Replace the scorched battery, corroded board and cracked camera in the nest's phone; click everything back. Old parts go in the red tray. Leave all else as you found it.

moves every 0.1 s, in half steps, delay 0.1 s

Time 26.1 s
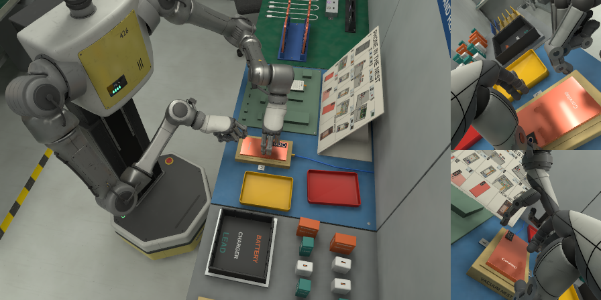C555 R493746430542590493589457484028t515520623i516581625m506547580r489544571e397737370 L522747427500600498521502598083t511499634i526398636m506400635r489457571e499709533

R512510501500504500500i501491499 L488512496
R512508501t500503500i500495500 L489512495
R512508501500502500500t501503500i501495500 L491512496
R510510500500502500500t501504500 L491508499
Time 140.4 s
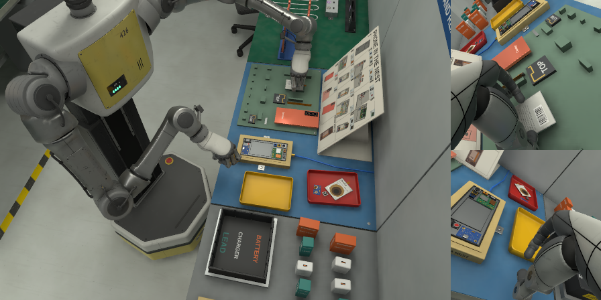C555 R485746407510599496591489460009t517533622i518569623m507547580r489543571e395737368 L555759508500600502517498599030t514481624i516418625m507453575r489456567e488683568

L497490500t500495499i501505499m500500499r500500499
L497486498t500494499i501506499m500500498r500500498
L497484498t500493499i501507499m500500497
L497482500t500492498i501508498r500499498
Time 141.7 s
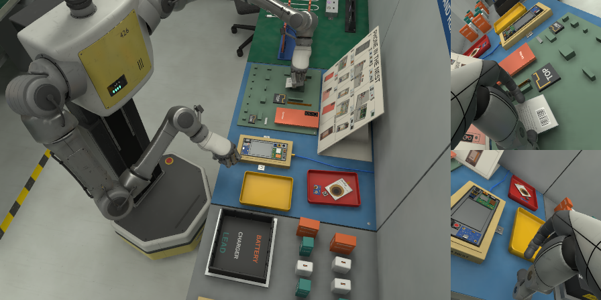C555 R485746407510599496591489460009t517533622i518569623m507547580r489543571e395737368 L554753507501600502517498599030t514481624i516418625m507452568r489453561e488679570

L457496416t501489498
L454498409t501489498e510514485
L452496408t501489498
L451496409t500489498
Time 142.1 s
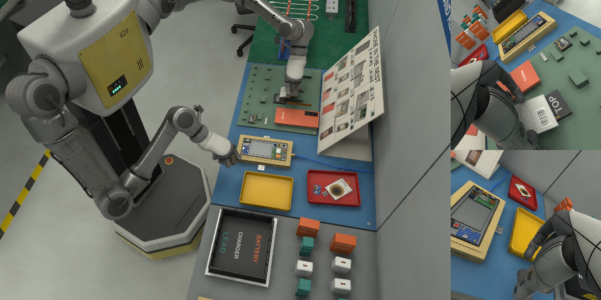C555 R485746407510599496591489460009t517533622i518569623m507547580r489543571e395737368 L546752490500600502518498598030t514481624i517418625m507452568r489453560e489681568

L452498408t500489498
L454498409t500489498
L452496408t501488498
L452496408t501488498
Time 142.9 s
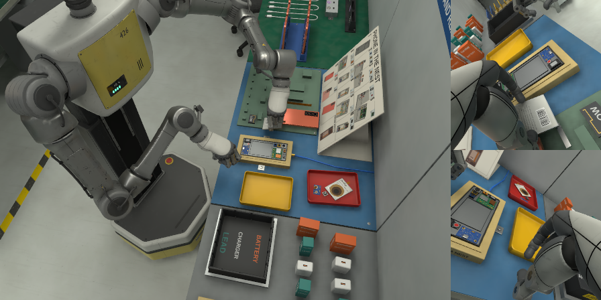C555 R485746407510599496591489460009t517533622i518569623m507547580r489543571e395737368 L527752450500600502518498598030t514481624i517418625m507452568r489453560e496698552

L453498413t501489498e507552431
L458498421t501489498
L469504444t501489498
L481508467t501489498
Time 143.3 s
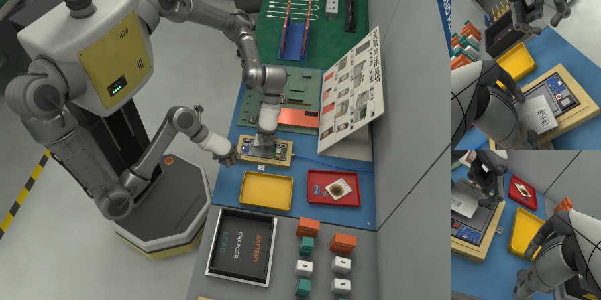C555 R485747407510599496591489460009t517533622i518569623m507547580r489543571e395737368 L517752431500600502518498598030t514481624i517418625m507452568r489453560e498708537

L490506486
hold
hold
hold
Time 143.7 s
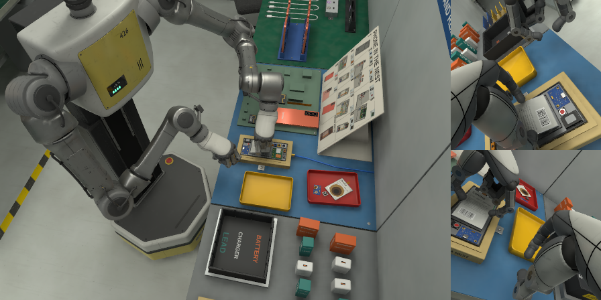C555 R485746407510599496591489460009t517533622i518569623m507547580r489543571e396737368 L515753427500600502518498598030t514481624i517418625m507452568r489453560e498710533

L497504498
L497510500
L497512500500498500500
L497510500
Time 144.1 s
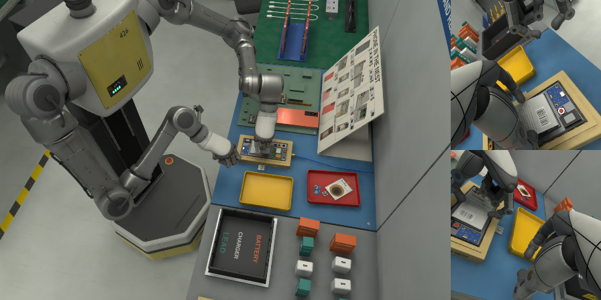C555 R485746407510599496591489460009t517533622i518569623m507547580r489543571e395737368 L515755427500600502518498598030t514481624i517418625m507452568r489453560e497711534

L497508500
L497506500
hold
hold
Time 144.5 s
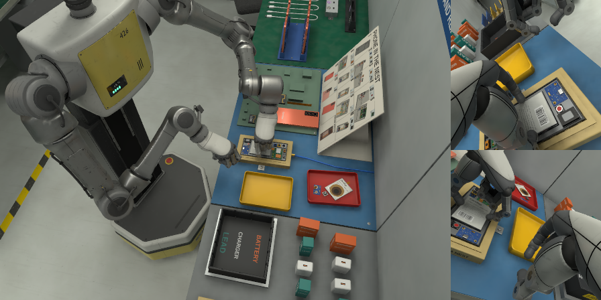C555 R485746407510599496591489460009t517533622i518569623m507547580r489543571e395737368 L515757427500600502517498599030t514481624i517418625m507452568r489453560e496712534

hold
L496500499t501491499i501508498
Lt500497499i500503499
Lt500501500i500500501
L497498500t500501501i500499501
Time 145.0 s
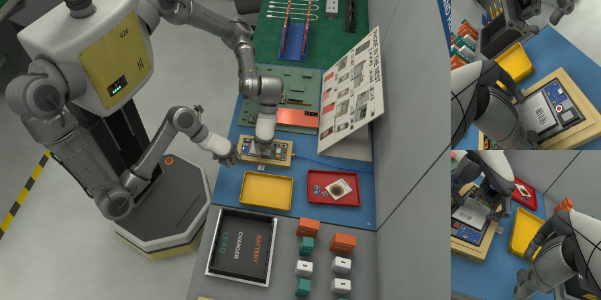C555 R485746407510599496591489460009t517533622i518569623m507547580r489543571e395737368 L515757427500600502517498599030t514481624i516418625m507452568r489453560e496712533

Li501498502
Lt499502502i500498502
hold
L498498499t500501501
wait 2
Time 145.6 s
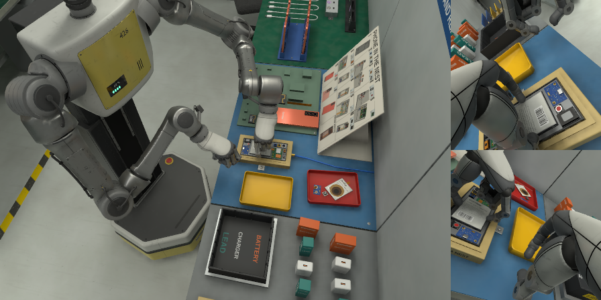C555 R485746407510599496591489460009t517533622i518569623m507547580r489543571e395737368 L515757427500600502517498599033t514483627i516416628m507452568r489453560e496712534

L500482500
L503466502498502499500
L514466508497504500500i500499500m500501503r500501503
L522476511497506500500t500501500i500498500m500500506r500501506
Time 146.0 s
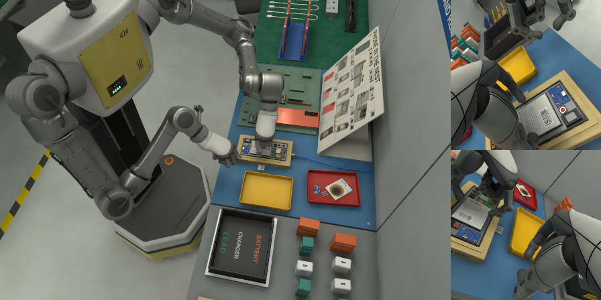C555 R485746407510599496591489460009t517533622i518569623m507547580r489543571e395737368 L516753427500600501518499598033t514483627i516416628m507452568r489453560e498710534

L517486507t500502500m500500506r500501506
Li500498500m500500507r500501506
Lm500501506r500502505
Lm500501505r500502504
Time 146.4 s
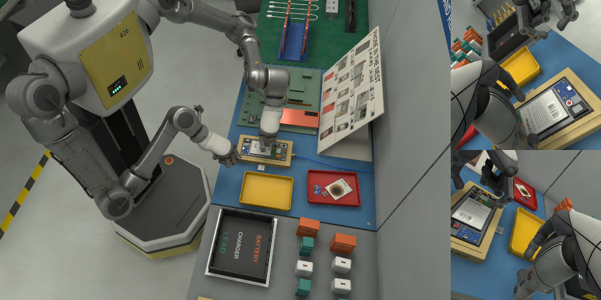C555 R485746407510599496591489460009t517533622i518569623m507547580r489543571e395737368 L519750429500600500520500598035t513485627i516414628m507452576r489455568e500707535

hold
hold
L511498512t501497496i500503496
L524498529t501495496i500504496
L541500549i500504496
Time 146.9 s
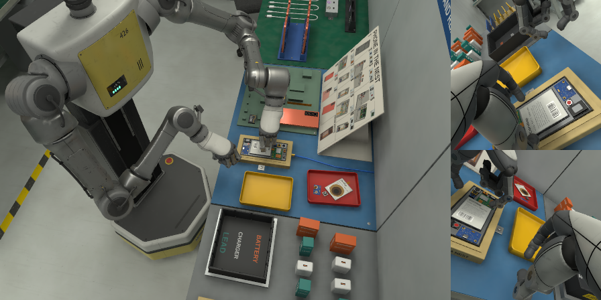C555 R485746407510599496591489460009t517533622i518569623m507547580r489543571e395737368 L520750430500600500520500598034t514484626i516414627m507453580r489457571e500706536

L556500564i500505499
L564500572
L567500574t500499500i500505500e500466534
L569500576t500498500i500505500e500470527
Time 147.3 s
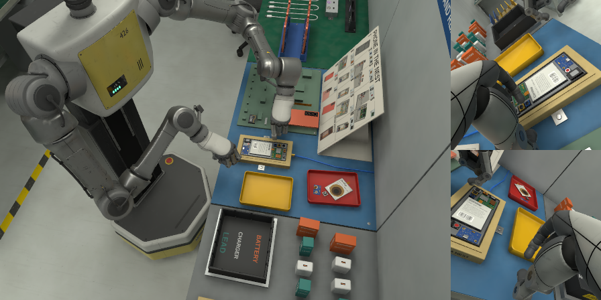C555 R485746407510599496591489460009t517533622i518569623m507547580r489543571e395737368 L532751443500600500520500598027t515481623i517420624m507453580r489457571e500699545

L568498577t501497500i501505500
L570498578i501505500
L570500578i501505500
L568500577t501495500i501505500
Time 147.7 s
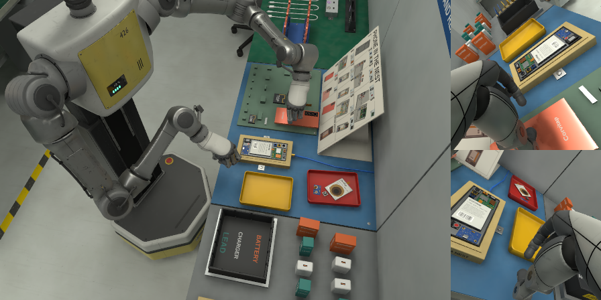C555 R485746407510599496591489460009t517533622i518569623m507547580r489543571e395737368 L548751460500600500520500598022t515478623i518426624m507453580r489457571e500692551

L566502573i500505500
L553512560t501495500i500505500
L536524543t501495500i500505500
L518532520t501495500i501505500
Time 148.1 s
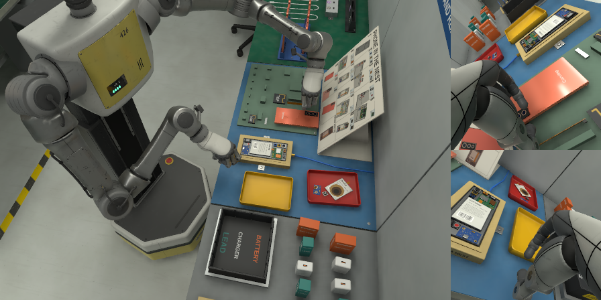C555 R485746407510599496591489460009t517533622i518569623m507547580r489543571e395737368 L562753475500600499520501598014t516473622i518432624m507453580r489457571e502689552

L504532505t501495500i501505500
L497524500t501495500i501505500
L496516502t501495500i500505500
L498508503t501495500i500505500
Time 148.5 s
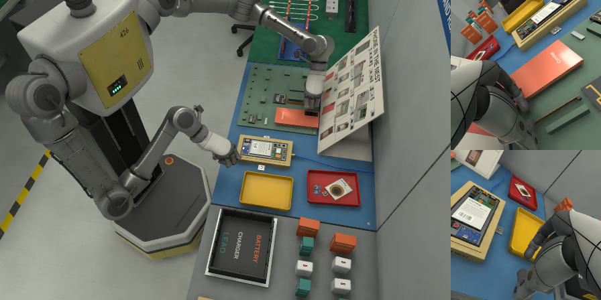C555 R485746407510599496591489460009t517533622i518569623m507547580r489543571e395737368 L565760478500600500520500598005t517467622i519438624m507453580r489457571e502691549

L498502506t500495500i500505500
L498500506t500499500i500502499
L500496507t500496499i501505498m500500499r500500499
L498496506t501492497i502509495m500500497r500500497
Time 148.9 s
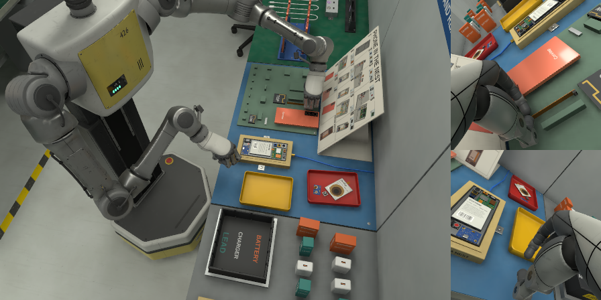C555 R485747407510599496591489460009t517533622i518569623m507547580r489543571e395737368 L565761479500600500520500598000t518462622i519443624m507453580r489457571e502692550

L498496506t501488496i502512494m500500496
L499494504t501490496r500500497
L499492504t500492497i501507496m500500497r500500497
L500488503t501491497i502508496m500500497r500500497
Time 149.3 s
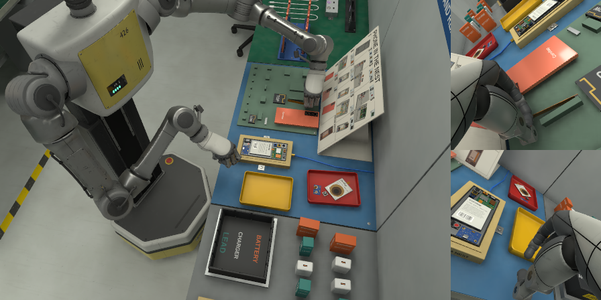C555 R485746407510599496591489460009t517533622i518569623m507547580r489543571e395737368 L565761481500600500520500598000t518459621i520447622m507453576r489457568e501691550

L500484503t501490497i502509495m500500497r500500497
L500486500t501490497m500500497r500499497
Lt501490496i499510494m500500497r500499497
Lt501489496m500500497r500499497
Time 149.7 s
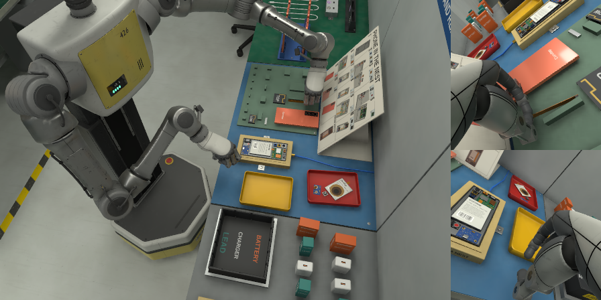C555 R485746407510599496591489460009t517533622i518569623m507547580r489543571e395737368 L566758481500600500520500598000t518458622i521447622m507453573r489456564e502690551

Lt501489496m500500497r500499498
L497498500t501489496m500499498
L498498499500496500500t501489496m500499498r500498499
L498498496500490500500t501489496m500499499
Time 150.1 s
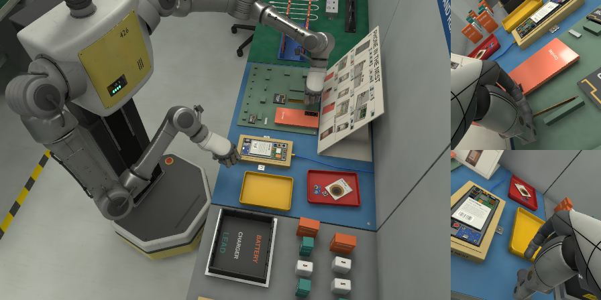C555 R485746407510599496591489460009t517533622i518569623m507547580r489543571e395737368 L566758481500600500520500598000t518458622i521447623m507453569r489455561e502690551

L496500495500484500500t501489496m500499499
L496500492500480500500t501489496
L496500492500480500500t501489496
L496500492498482499500t501489496
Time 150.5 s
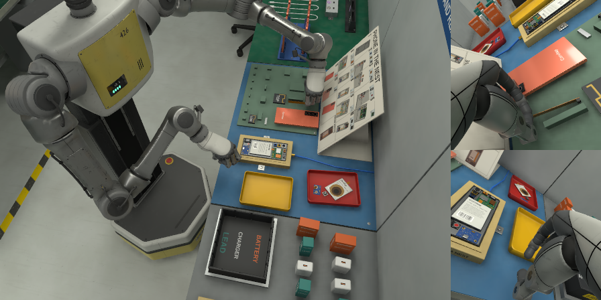C555 R485746407510599496591489460009t517533622i518569623m507547580r489543571e395737368 L566759480500600500509500600000t518458622i521447623m507452568r489453560e500691552

L496500495500488497500t501489496
L497504498t501489496
L497506500500498500500t501489496
L498506499t501489496
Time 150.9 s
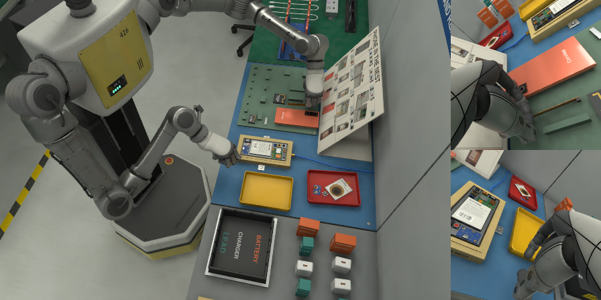C555 R485746407510599496591489460009t517533622i518569623m507547580r489543571e395737368 L565760479500600500500500600000t518458622i521447623m507451568r489453560e498692554

Lt501489496i502511494
Lt501489496
Lt501489495
Lt501488495
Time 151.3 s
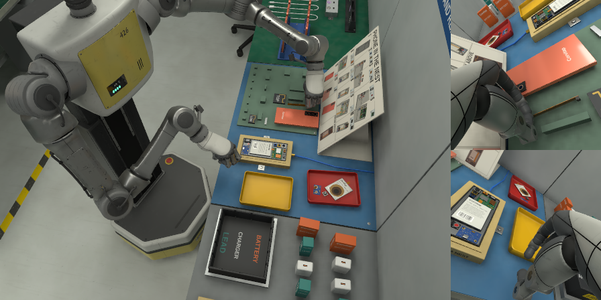C555 R485746407510599496591489460009t517533622i518569623m507547580r489543571e395737368 L565761479500600500499500600000t518458622i520447623m507451568r489453560e498692553

Lt501491497i502507496m500500502r500501502
L497498500t500497499i500500499m500503505r500502506
L496500502t500502500i499495501m500501508r500503507
Lt499505500i498493501r500502507
